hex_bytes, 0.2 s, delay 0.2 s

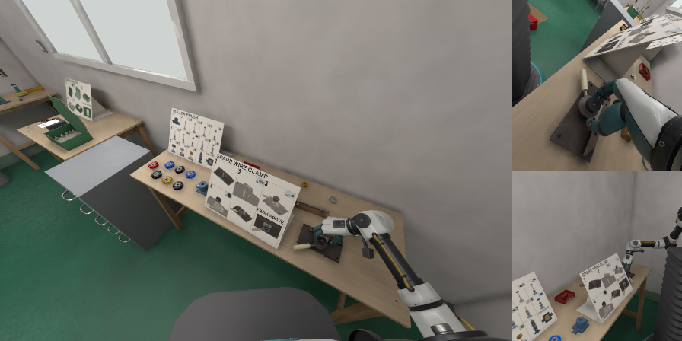R 288 704 296, -1 100 0, -92 -1 38, 41, tips 16 21 125, 25 80 126, 7 75 126, -10 40 66, -21 39 60. Base. Camera 765, 0 71 71, 100 0 0

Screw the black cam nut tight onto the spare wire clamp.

8978C3803800800800A3D8008008008007ED7FB8018248088008008008008008008027FD7FE
